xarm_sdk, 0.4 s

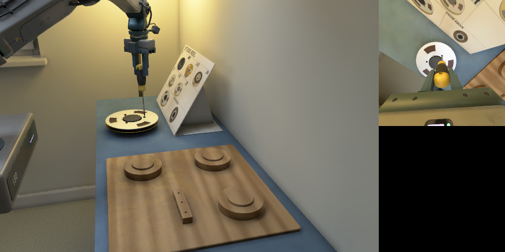R 505 476 1021, 1 0 -100, 67 -74 1, 31. Base. Camera 378 -727 1320, 23 89 -40, 97 -25 0
arm.set_servo_cartesian([504.7, 476.3, 1021.4, 179.6, -0.2, 42.3])
arm.set_gripper_position(241)
base.move(0.0, 0.0, 0.0)

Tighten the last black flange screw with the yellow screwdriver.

arm.set_servo_cartesian([504.2, 474.3, 1021.4, 179.7, -0.2, 97.9])
arm.set_gripper_position(167)
